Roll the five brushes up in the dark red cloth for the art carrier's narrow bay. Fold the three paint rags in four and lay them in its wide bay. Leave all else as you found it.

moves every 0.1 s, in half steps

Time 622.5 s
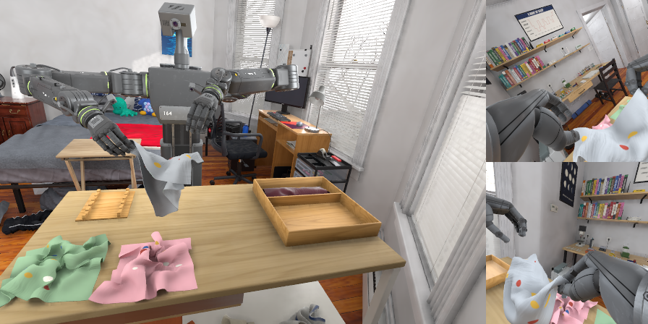C522 R428557403566575507542471414000t514535605i518541605m503539605r489538602l476540592e327526462 L468544412475590464501537593033t513482605i517436606m503437606r489438603l476436593e542508493

R499442504488506502500 L505498503t500505500i500498500l501496499
R501444504488506502500 L507498505m500501500
R503448506488506502500 L516500507501500504500
R507450505488506502500 L527504511501502508500
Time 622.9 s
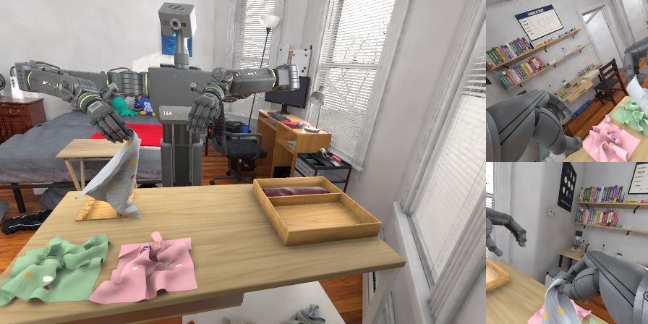C522 R428549403565576500540466415000t514535605i518541605m503538604r489538602l476540592e326524463 L469544412474590464500537593040t512488604i517434605m503434605r489434603l477432592e543509494

R509452506488506502500e506480497 L544510516501504514500
R514454508488504502500 L561514519501506518500
R520454509488504502500 L571520523502506522500
R522456510488506502500 L578522526505508526500
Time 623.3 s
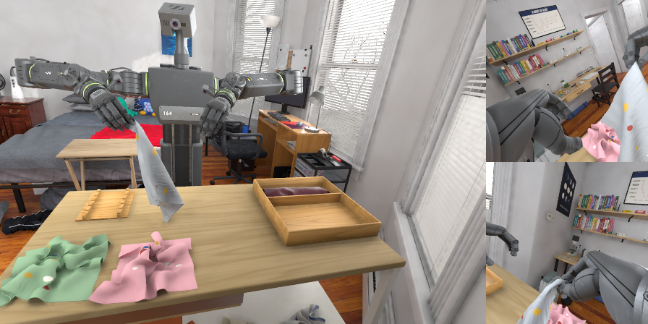C522 R429541404564577493538461416000t514535605i518541605m503538604r489538602l476540592e327521463 L477546415465587466500536593040t512487604i517434605m503434605r489433603l477432592e550513502

R524458510488506502500 L574526525505508528500
R525460512488506502500 L565528522505508526500
R524462510490506502500 L555532520505508526500e526520552
R527466511490506502500 L544536518504506524500e518514539
